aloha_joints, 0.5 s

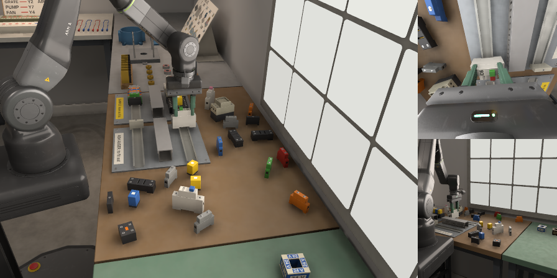R joints -13 38 95 0 47 -63, 521 37 935, 0 0 -100, -97 24 0, 44. Torso joints 493. Base. Camera 135 -936 1494, 37 76 -54, 90 -43 3
[-0.222, 0.670, 1.653, 0.001, 0.820, -1.106, 0.40, 0.493, 0.000, 0.000, 0.000]

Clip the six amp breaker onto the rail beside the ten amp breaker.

[-0.229, 0.702, 1.658, 0.001, 0.782, -1.099, 0.31, 0.493, 0.000, 0.000, 0.000]
